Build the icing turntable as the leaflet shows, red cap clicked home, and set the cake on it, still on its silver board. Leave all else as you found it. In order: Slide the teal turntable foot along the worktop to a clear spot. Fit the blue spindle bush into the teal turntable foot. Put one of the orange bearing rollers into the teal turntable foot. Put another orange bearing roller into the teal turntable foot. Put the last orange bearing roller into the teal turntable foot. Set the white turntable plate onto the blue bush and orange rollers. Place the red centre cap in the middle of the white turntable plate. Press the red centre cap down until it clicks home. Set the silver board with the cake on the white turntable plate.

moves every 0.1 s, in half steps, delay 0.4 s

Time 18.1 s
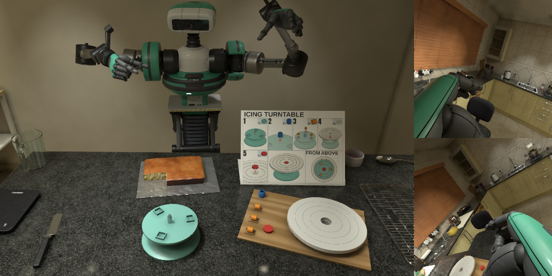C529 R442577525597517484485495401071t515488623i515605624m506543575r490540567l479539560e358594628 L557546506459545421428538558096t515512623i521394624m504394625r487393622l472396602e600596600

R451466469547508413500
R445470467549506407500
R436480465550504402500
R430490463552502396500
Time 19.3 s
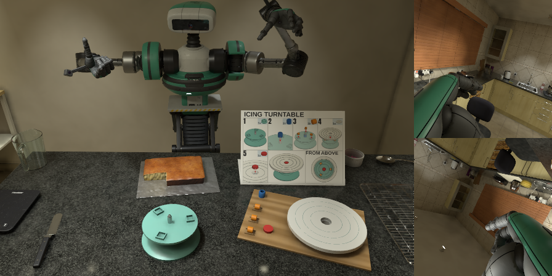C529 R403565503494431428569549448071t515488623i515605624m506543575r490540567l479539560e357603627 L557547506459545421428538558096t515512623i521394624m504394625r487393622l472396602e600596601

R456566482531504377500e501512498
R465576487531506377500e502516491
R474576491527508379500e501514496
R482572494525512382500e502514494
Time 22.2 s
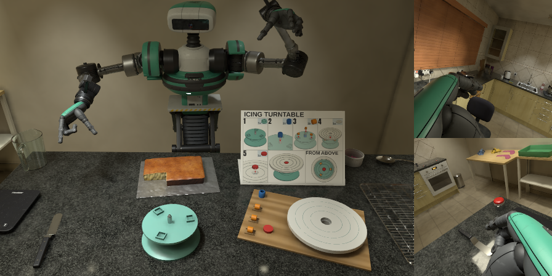C529 R387631497541564435416500446071t515488623i515605624m506543575r490540567l479539560e359614621 L557546506459545421428538558096t515512623i521394624m504394625r487393622l472396602e599597600

B530534564
B532537570
B532536571
B530533566
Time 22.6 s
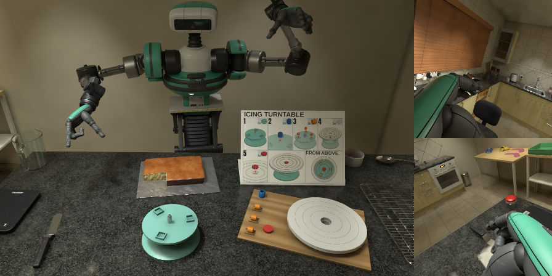C529 R405631484547564439421500438071t515488623i515605624m506543575r490540567l479539560e368614604 L574545509467545417423538551096t515512623i521394624m504394625r487393622l472396602e610597605

B525528556
B519521541
B510511524
hold
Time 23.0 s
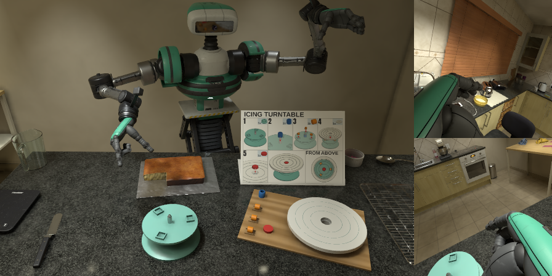C529 R456631459558565450435500424071t515488623i515605624m506543575r490540567l479539560e394614571 L618547515483545412414537536096t515512623i521394624m504394625r487393622l472396602e631597618

L485494504
hold
hold
hold
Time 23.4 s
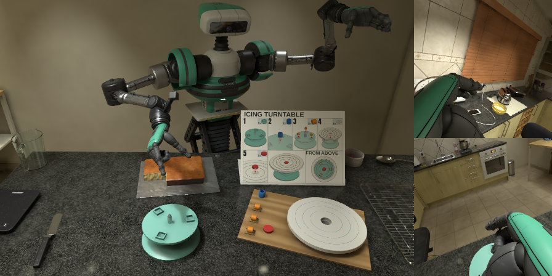C529 R478631452561565455441499419071t515488623i515605624m506543575r490540567l479539560e407614559 L634547522490545411412537529096t515512623i521394624m504394625r487393622l472396602e638597626

hold
hold
hold
hold
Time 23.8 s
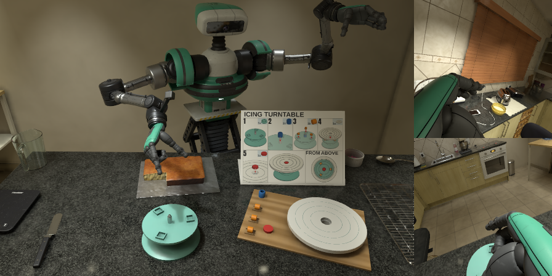C529 R476631453562564454441500419071t515488623i515605624m506543575r490540567l479539560e406614559 L632546522490545411412538529096t515512623i521394624m504394625r487393622l472396602e638597625

hold
R500506497502506501500t500503501i500493502 L500508497501502498500
R502514494503512502500t500508501i500487501 L499520494504504495500
R502528487506522505500t500511501i500485501 L496540492507506488500
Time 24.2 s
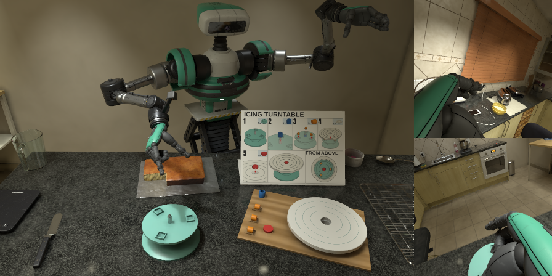C529 R476631453562564454441500419071t515488623i515605624m506543575r490540567l479539560e406614559 L632546522490545411412538529096t515512623i521394624m504394625r487393622l472396602e638597625

R501538481508530506500t500511501i500489500 L491556488509508482500
R499546477510538507500t500512500i500489500 L486576482512512477500
R501550476511542508500t500511500i500488500 L484588478514514471500
R502552474511542508500t500511500i500496500 L482598477515516469500
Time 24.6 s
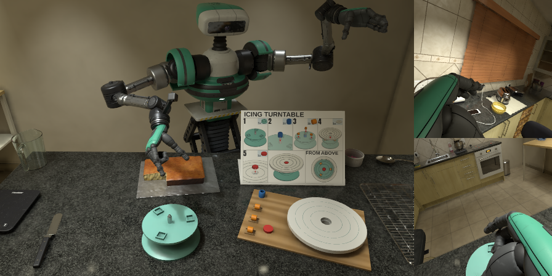C529 R476634451557566451434501424057t515496624i515592625m506543575r490540567l479539560e409619557 L631550521490548413414540532096t515512623i521394624m504394625r487393622l472396602e638598626

R502554474511542508500t500510500i500496500 L482600477515516469500e506520529
R499554474511544508500i500491499m500500499r500501499l500500499 L482602477517516467500
R501552476511542508500t500499500i500498500 L481600479517516467500
R501550478510536507500t500502500i500501500 L481600479517516470500
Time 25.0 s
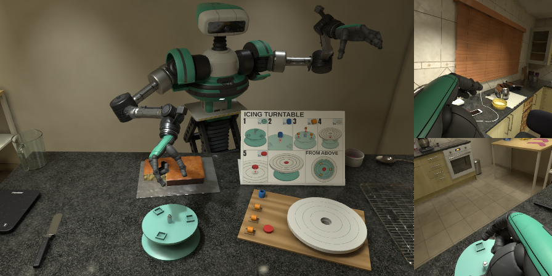C529 R475645445537574443415502448036t515511625i515580626m506543575r490540567l479539560e421630548 L627570517493559419429553545096t515512623i521394624m504394625r487393622l472396602e640604631

R500550483508528506500e557508477 L481596479517514470500
R500548490505518504500i500501500e536506489 L484582481515512473500
R499540494t500501500e518506496 L485566484511512478500
R500532500502502501500 L487548490508508486500
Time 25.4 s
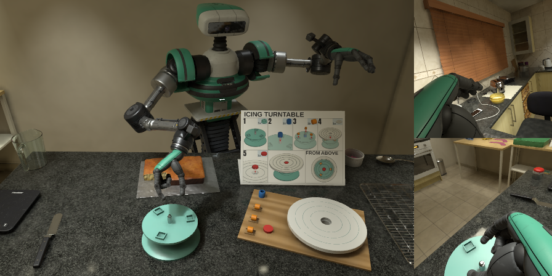C529 R474655441519579442404501471031t515514625i515577625m506543574r490541566l478539559e436636541 L624589513498568427445560558096t515512623i521394624m504394625r487393622l472396602e640608635

R499520502 L494530495504504491500
L497514498
L500504500501502498500
hold
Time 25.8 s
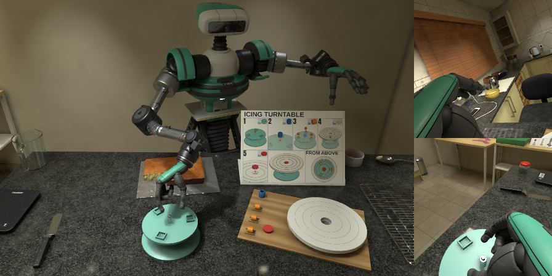C529 R474664440513581443402500479029t515516625i515578625m506543574r490541566l478539559e441638540 L622604510503574433459563567096t515512623i521394624m504394625r487393622l472396602e640611634

L502498501
hold
R497504500t500505500i500495500
R494508501
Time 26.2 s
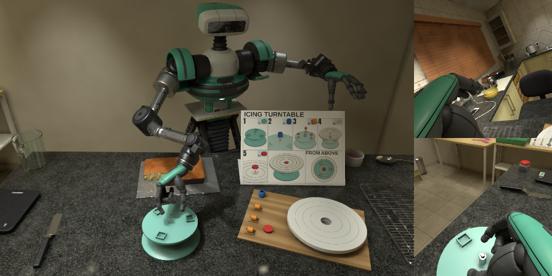C529 R474665440513581443402500479029t515516625i515578625m506543574r490541566l478539559e441638540 L621606510504574433462563568096t515512623i521394624m504394625r487393622l472396602e640611634

R492516501498502499500t500505500i500495500
R489520502
R490524503t500510498i501490498m500500499r500500499l501500499
R494526501t500502499i500498499m500500501r500499500l501500500
R499526502t500509498i500492498m500500499r500500499l500500499
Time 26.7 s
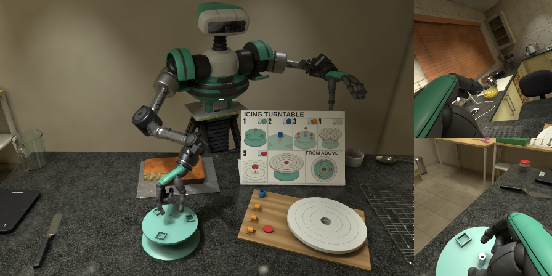C529 R473666440512581443402500479023t515520625i515574625m506543574r490541566l478539559e441639540 L622606510504575433462563568096t515512623i521394624m504394625r487393622l472396602e640611634

R500520500t499499501i499502501m500500501r500500501l500500501
R500512500t499500501i499500501
Rt500500501i500500501
Rt501513497i501487497m500500498r500500498l500500498
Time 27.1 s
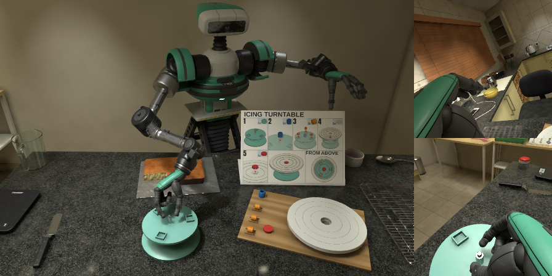C529 R472672440512581442402500479014t516526624i516568624m506543574r490540565l479539559e440640542 L621606510504575433462563568096t515512623i521394624m504394625r487393622l472396602e640611634

Rt500503500i500497500m500501500r501500500l501500500
Rt500503501i500498501r500500501
Rt500500501i500500501r500500501l500500501
Rt501514496i502486496m500500498r500500498l500500498
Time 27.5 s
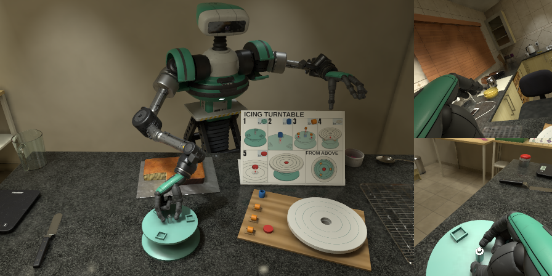C529 R472674440512581442402500479008t515531624i516564625m506543573r490540566l479539559e440641542 L621606510504575433462563568096t515512623i521394624m504394625r487393622l472396602e640611634

Rt502525490i504475490m500500497r500500497
Rt500503500i500499500m500500501r500500501l500500501
Rt501512496i501490496m500499500r500500499l500501500
Rt503522491i504480492m500500497r500500497l500501498
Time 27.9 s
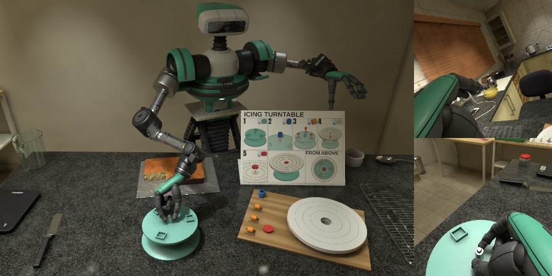C529 R472674440512581442402500479004t515533624i516562625m506544574r490540566l479539560e440641542 L621606510504575433462563568096t515512623i521394624m504394625r487393622l472396602e640611634

Rt503526489i504476489m500500497r500500497l501500497
Ri503476489m500500497r500500497l501501498
Rt503525489i500476489m500500497r500500497l501501498
Rl500500498
Rt504525489m500500497r500500497l500500498
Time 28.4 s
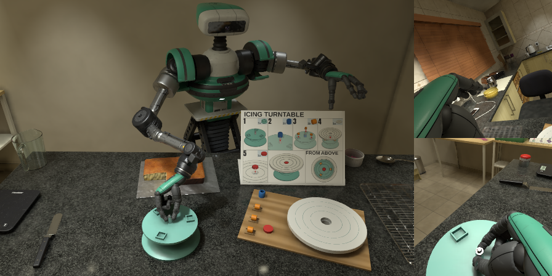C529 R472674440513581442402500479000t515537624i519559625m506544570r490540563l478540557e441641542 L622606510504575433462563568096t515512623i521394624m504394625r487393622l472396602e640611634

hold
R498498503t506525489m500500497r500501498l500501498
R498494503
R498488503
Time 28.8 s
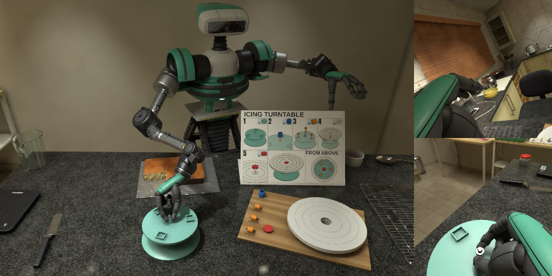C529 R472674440513581442402500479000t514537624i517559625m506544567r490540560l479540554e441641542 L622606510504575433462563568096t515512623i521394624m504394625r487393622l472396602e640611634

R496478505m500501499r499501499l500501498
R488472506500502500500
R473466510497504500500
R455470517497506500500t505526488i504478489r500502499
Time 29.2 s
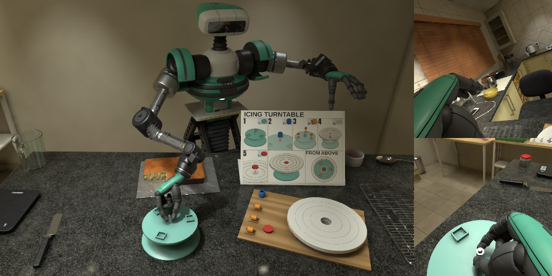C529 R472673440513581442402500479000t514536624i517559625m506544564r491541557l478541552e441641542 L622606510504575434462563568096t515512623i521394624m504394625r487393622l472396602e640611634

R436480522500508500500t502527488i503482492
R431494523500508500500t498521490i503485492m500500499e451486519
R429496519500510500500e450482520
R442500514500508500500t495498502i499504503m500499511r500497510l501497509
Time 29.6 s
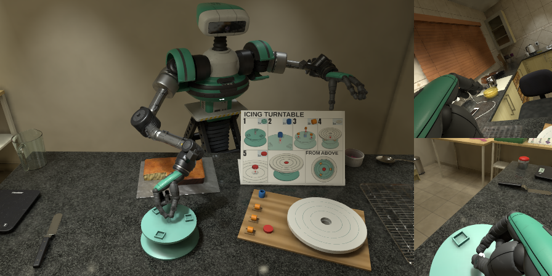C529 R468669441511580442402500482000t520542622i517550622m506545563r490542556l478542551e437639543 L622606510504575433462563568096t515512623i521394624m504394625r487393622l472396602e640611634

Rt495499502
R493498502t496500502i499502502
Rt498502501i500497501
Ri501495500
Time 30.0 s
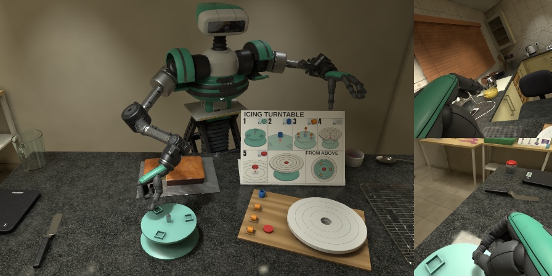C529 R454668445508580441401500488000t519542623i517552623m507544565r490542558l478541552e427637547 L621606510504575433462563568096t515512623i521394624m504394625r487393622l472396602e640611634

Rt500506498i501494498
R500498500t501509497i502492497
R500492500t501499499i500502499
R502486501t500483500i499516500
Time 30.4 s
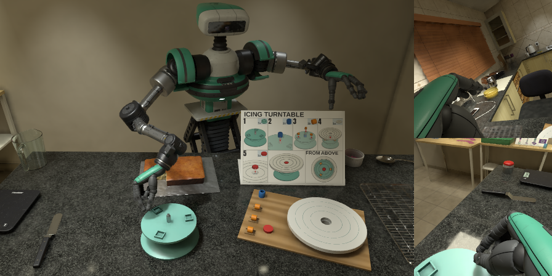C529 R453668445507580441401500488000t515541625i516554626m506544574r490540566l479539559e427636547 L622606510504574433462563568096t515512623i521394624m504394625r487393622l472396602e640611634

R506478499500502500500t500477500i498520500
R515476496500504500500t500479500i499519500
R530480493500510500500i499510500
R543486489500514500500t500495500
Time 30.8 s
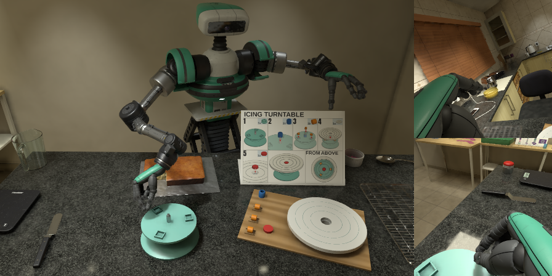C529 R453667445507580441401500488000t515539624i516557625m506544574r490540566l479539559e427636547 L621606510504575433462563568096t515512623i521394624m504394625r487393622l472396602e640611634

R555492486500516500500
R559498484500516500500
R560502487500516500500
R551504488499516502500
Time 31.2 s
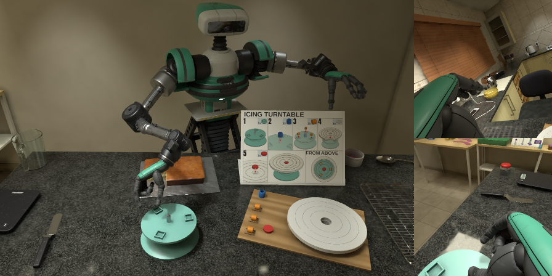C529 R458663444504581441400500494026t515518624i515576626m506544574r490540566l479539559e433637543 L621606510504574433462563568096t515512623i521394624m504394625r487393622l472396602e640611634

R538508493499512502500
R524512495500506500500
R510512497
R503510500
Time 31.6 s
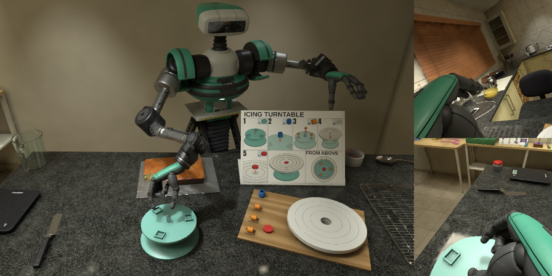C529 R469663441497581441400500505027t515517625i515576626m506544574r490540566l479539559e448638537 L622606510504575433462563568096t515512623i521394624m504394625r487393622l472396602e640611634

hold
hold
hold
R497504500500502500500t500506500i500495500
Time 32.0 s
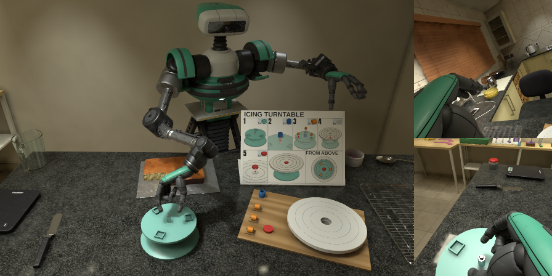C529 R472666441495581441400500508027t515517625i515576626m506544574r490540566l479539559e452638536 L621606510504575433462563568096t515512623i521394624m504394625r487393622l472396602e640611634

R496510502t500507499i500495499
R494520501t501515497i502486497m500500498r500500498l500500498
R493524502t500502500i500497500m499500500r500500501l500500501
R496526502t501507499i501492499m500500499r500500499l500500499
R496524502t499496501i499503501m500500501r500500501l500500501
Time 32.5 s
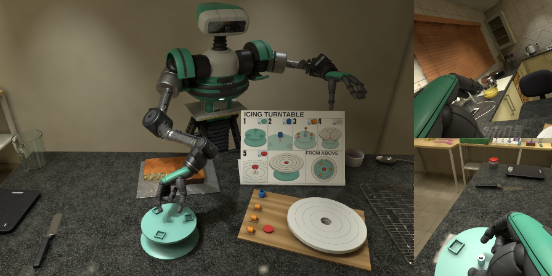C529 R472666441495581441400500509023t515520625i515574626m506544574r490540566l479539559e452638536 L622606510504575433462563568096t515512623i521394624m504394625r487393622l472396602e640611634

R500520500t500501500i500499500
R500514500t500508498i500492498m500500499r500500499l500500499
R500508500t500501500i500499500m500500501r500500501l501500500
Rt500507499i500494499m500500499r500500499l501500499
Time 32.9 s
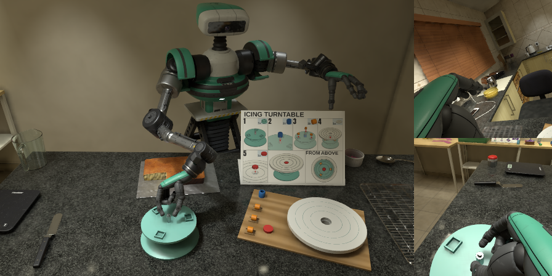C529 R471672441495581441400500509010t516529623i516565624m506544573r490540565l479539559e452640538 L621606510504575433462563568096t515512623i521394624m504394625r487393622l472396602e640611634

Rt499495502i499505502m500500501r500500501l500500501
Rt499498501i499502501m500500501
Rt500501501i500499501l500500501
Rt500504500i500496500
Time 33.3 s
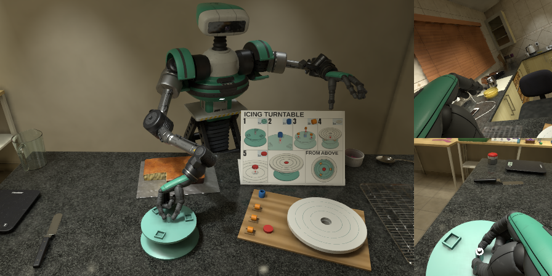C529 R471674441495581441400500509006t515532623i516562624m506544573r490540566l479539559e452641538 L621606510504575433462563568096t515512623i521394624m504394625r487393622l472396602e640611634

Rt500504500i500495500
Rt500504500i501495500
Rt500504500i501495500
Rt500505498i501494498
